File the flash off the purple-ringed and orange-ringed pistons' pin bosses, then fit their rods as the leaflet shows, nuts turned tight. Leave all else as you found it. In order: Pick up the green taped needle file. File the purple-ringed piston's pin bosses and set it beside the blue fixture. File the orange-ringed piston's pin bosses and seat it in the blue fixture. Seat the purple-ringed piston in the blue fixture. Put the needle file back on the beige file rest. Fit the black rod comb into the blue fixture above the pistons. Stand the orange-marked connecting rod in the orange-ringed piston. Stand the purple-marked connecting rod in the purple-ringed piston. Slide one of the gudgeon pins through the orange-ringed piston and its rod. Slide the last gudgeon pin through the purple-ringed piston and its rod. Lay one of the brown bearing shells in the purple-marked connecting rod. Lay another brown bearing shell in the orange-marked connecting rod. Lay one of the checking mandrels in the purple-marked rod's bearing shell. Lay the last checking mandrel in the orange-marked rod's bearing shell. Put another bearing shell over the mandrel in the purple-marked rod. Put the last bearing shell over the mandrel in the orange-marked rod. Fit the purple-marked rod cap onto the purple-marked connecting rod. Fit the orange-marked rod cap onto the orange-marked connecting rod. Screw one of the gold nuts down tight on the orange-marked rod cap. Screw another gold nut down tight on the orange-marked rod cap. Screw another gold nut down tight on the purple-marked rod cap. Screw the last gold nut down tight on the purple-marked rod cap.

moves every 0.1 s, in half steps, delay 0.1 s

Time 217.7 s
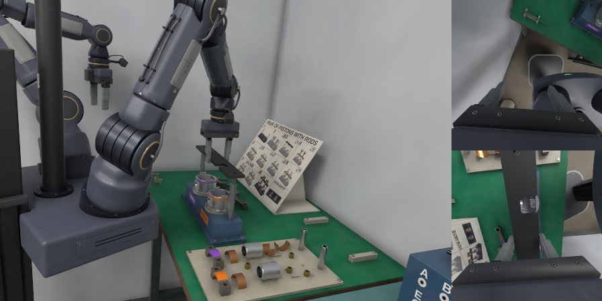C514 R500574501500600500407500464049e484468441 L394545536500600500566499424091e333475488

R500500498
R500504500502500500500
R500508500
R500508500
R500508498
R500508498
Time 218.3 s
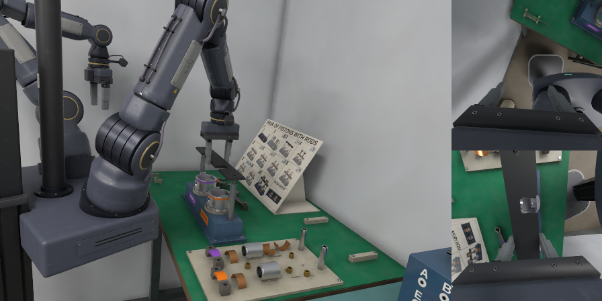C514 R500576501500600500407501464049e484469442 L394545536500600500566499424091e333475488

R500508498
R500508498
R498508498
R498508498
R500506498
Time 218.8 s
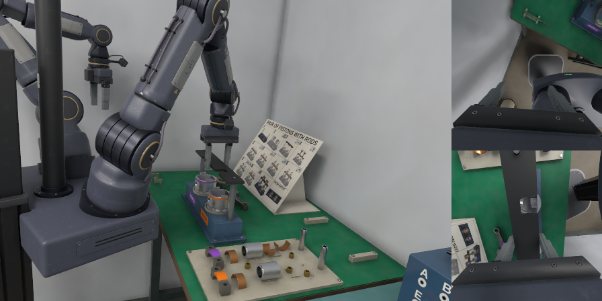C514 R500578501500600500407501464049e485469443 L394545536500600500566499424091e333475488

hold
hold
R500498498
hold
hold
hold
R500498498500500500518
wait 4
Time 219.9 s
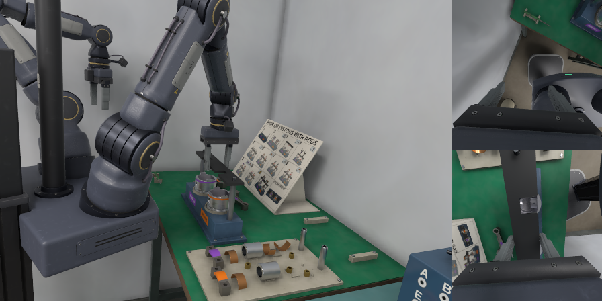C514 R500579501500600500407500464060e485469444 L394545536500600500566499424091e333475488

hold
R500490498 L506500499
R502462498 L524500501500504500500
R513444492500496500500 L549500506500506500500
R542450481500488500500 L574502509500510500500
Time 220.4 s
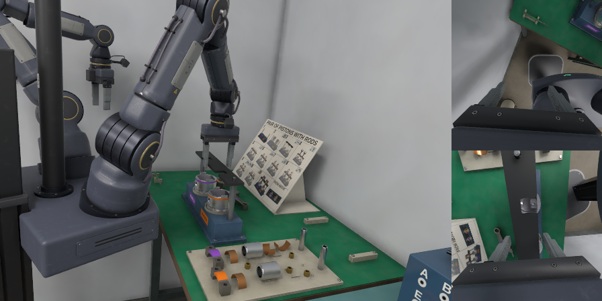C514 R500576501500600500407500464067e484469441 L397545536500600500565499424091e335473490

R568462467500482500500 L592504511500512500500
R584474461500478500500 L602504513500512500500
R590480459500476500500 L602502513502514500500
R592482458498476500500 L602504513502514498500
R590482459500476500500 L602504513500512498500
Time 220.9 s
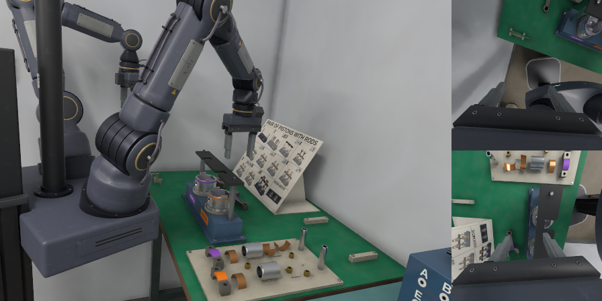C514 R519566493500600501414500449067e487469433 L421546540499600500556500417091e352466511

R586482459500476500500 L598502514500512500500
R582482460500478498500 L592502513502512500500
R570486465500482498500 L572502509502510498500
R555488473500484500500 L551502506500508498500
R538490481500488500500 L535500504500506498500
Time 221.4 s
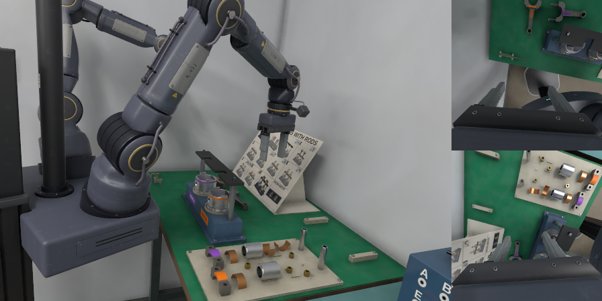C514 R542562483500600500427500432067e492471430 L447548543499600500547500412091e373467528

R523494487 L525500503
R507498495500498498500 L512498502
hold
hold
R498498498
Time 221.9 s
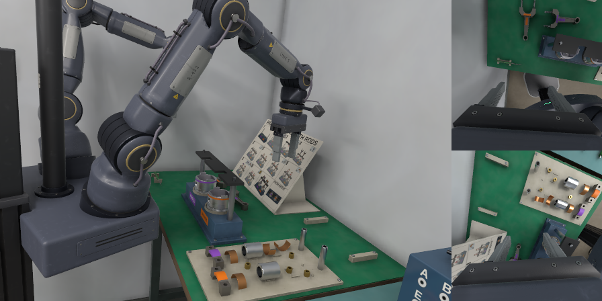C514 R548561480500600500431500428067e494472430 L453548544500600500544500410091e379468531

hold
hold
L496498497
hold
hold
hold
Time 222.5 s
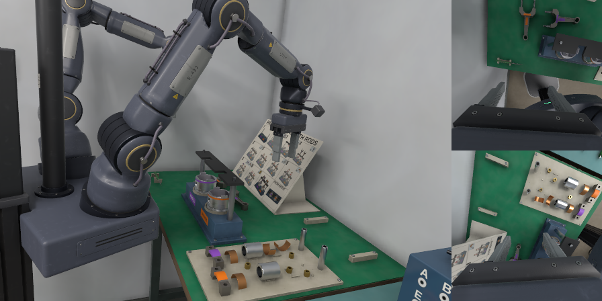C514 R548560480500600500431500428067e494472430 L453548544500600500544500410091e378468530

B499500498
B494502488
B487506472
R496496497500500500500 L494498497 B480510456
B475512445
B471514435
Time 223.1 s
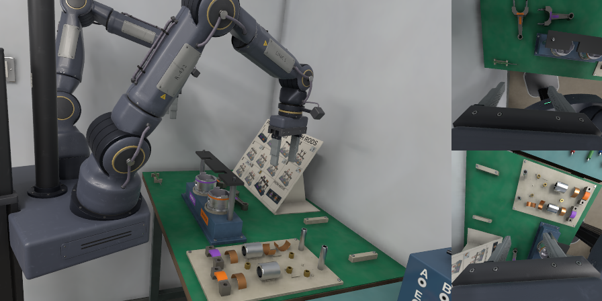C514 R544560467500600500425500434067e487472421 L454548538500600500537500407091e379467530

B470514432
B470514432
B473513438
B477511448
B483508462
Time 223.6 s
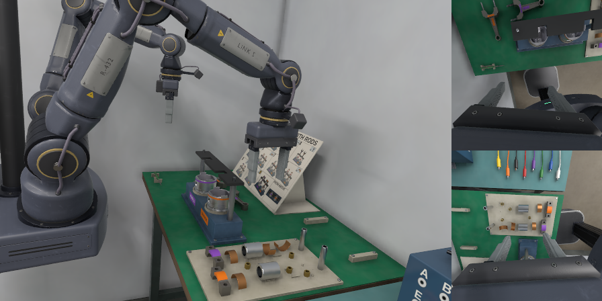C514 R527560427500600500411500454067e461472397 L457548518500600500513500401091e383468529

B489505476
hold
hold
hold
hold
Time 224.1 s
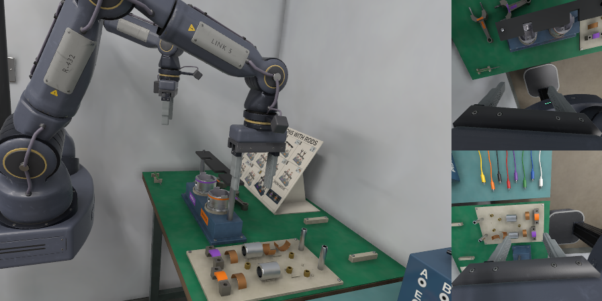C514 R520560416500600500408500461067e452473391 L457548512500600500506500400091e384468529

hold
L508512513502518498500
L522526530502536498500
L530536543502550498500
L534542548504560498500
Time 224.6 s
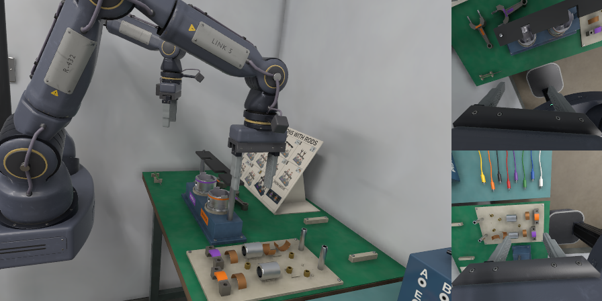C514 R520560416500600500408500461067e452472391 L460551515501600500492501400091e386468530

L537546552506564497500
L539546552505564495500
L539546552503564496500
L537546552504566498500
L539546552506566497500
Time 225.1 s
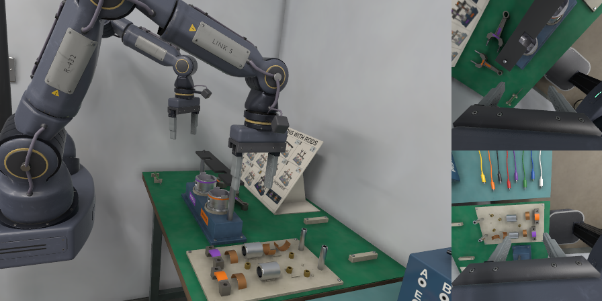C514 R520560416500600500408500461067e452472391 L470563529504600502438504422091e396474537

L539546552508564497500
L539546552508564497500
L537546552508564497500
L539546554508566497500
L539546554508566499500
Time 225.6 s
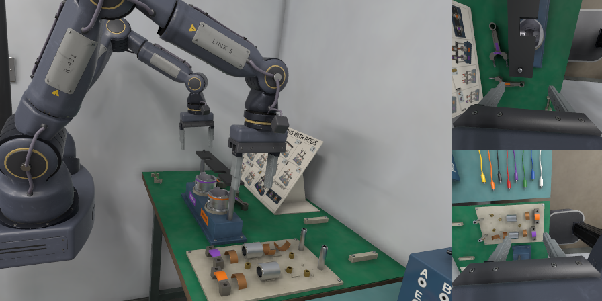C514 R520560416500600500408500461067e452472391 L481576544508600505404509473091e406485546

L539546552510566499500
L539548552510566499500
L539546552510566499500
L539546552510566499500
L539546552512564499500
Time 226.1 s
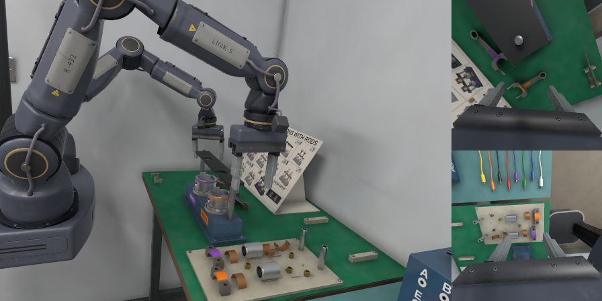C514 R520560416500600500408500461067e451472391 L493590558511599506407508535091e414499554

L539546554512566499500
L539546552512566500500
L536546546510560501500
L527546535508544499500
L517542524506530497500e513550510
